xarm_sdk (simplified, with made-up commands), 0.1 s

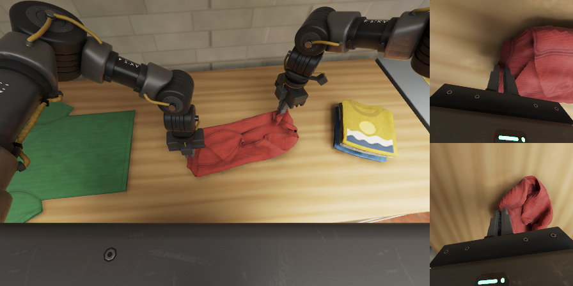R 578 -239 79, 1 0 -100, -95 -31 -1, 3. L 433 88 14, 0 0 -100, 11 -99 0, 10. Base. Head 0 60. Camera 116 0 644, 50 0 -87, 0 -100 0
right.set_servo_cartesian([577.7, -238.7, 79.2, -179.7, 0.0, -72.2])
right.set_gripper_position(27)
left.set_servo_cartesian([433.1, 87.9, 13.7, 179.8, 0.2, 6.1])
left.set_gripper_position(80)
base.move(0.0, 0.0, 0.0)
head.move(0.0, 60.3)

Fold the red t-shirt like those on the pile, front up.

right.set_servo_cartesian([579.6, -239.0, 77.9, -179.8, 0.0, -72.4])
right.set_gripper_position(26)
left.set_servo_cartesian([433.4, 88.0, 12.9, 179.8, 0.2, 6.1])
head.move(-0.2, 60.2)
